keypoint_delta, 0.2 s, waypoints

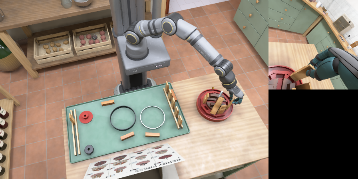R 451 972 514, 2 100 0, 73 -2 -68, 4, tips 12 33 105, 19 49 106, 3 49 105. Base. Camera 1128, -5 85 52, 100 5 0

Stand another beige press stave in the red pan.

R498510501504501497498501503t500511496i499494498m500495498 B500500500
